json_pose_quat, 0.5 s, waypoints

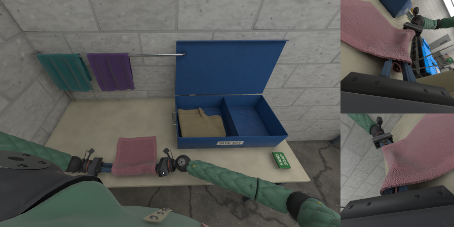R 368 254 35, -35 88 -32, 84 15 -52, 9. L 304 435 38, 35 -88 -33, -71 -48 51, 26. Base. Head 20 49. Camera 132 34 859, 62 22 -76, 34 -94 0
{"right": {"position": [0.368, 0.254, 0.035], "rotation": [0.556, -0.629, -0.514, -0.176], "gripper": 0.009}, "left": {"position": [0.304, 0.435, 0.038], "rotation": [0.448, 0.776, -0.246, 0.369], "gripper": 0.026}, "base": [0.000, 0.000, 0.000], "head": [0.351, 0.851]}

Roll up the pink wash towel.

{"right": {"position": [0.368, 0.253, 0.035], "rotation": [0.556, -0.628, -0.515, -0.177], "gripper": 0.007}, "left": {"position": [0.301, 0.462, 0.050], "rotation": [0.437, 0.786, -0.249, 0.360]}}
